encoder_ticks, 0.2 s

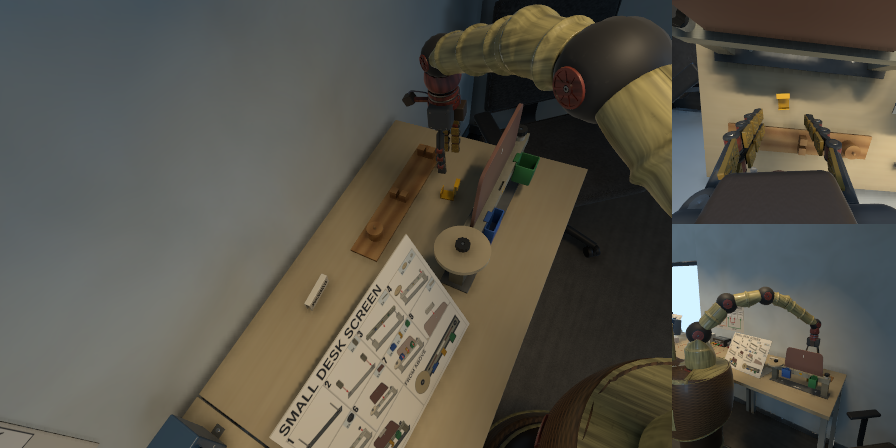R joints 38 42 24 55 -3 62 134, 599 -468 157, -8 0 -100, -15 99 1, 66. Torso joints 249. Base. Camera 327 231 929, 43 -42 -80, -83 -53 -18
2485,2526,2326,2673,2011,2749,3578,66,249,0,0,2048

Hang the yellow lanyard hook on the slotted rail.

2485,2549,2341,2671,2005,2708,3585,66,249,0,0,2048
